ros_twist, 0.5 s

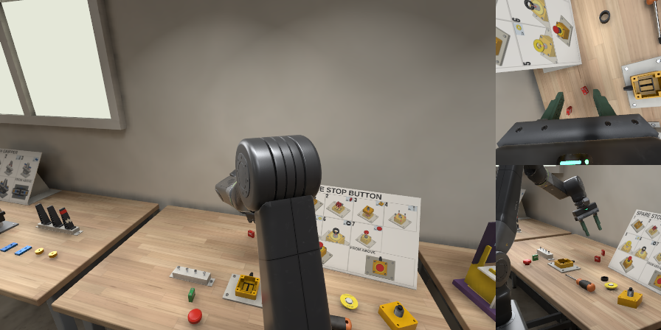R 567 274 166, 35 -20 -91, -93 0 -36, 56. Base. Camera -85 42 639, 85 40 -34, 43 -90 0

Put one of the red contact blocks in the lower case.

twist: {linear: {x: 0.150, y: 0.145, z: -0.100}, angular: {x: 0.79, y: 0.40, z: -0.15}}
gripper: {position: 0.035}
cmd_vel: {linear: {x: 0.000, y: 0.000}, angular: {z: 0.000}}
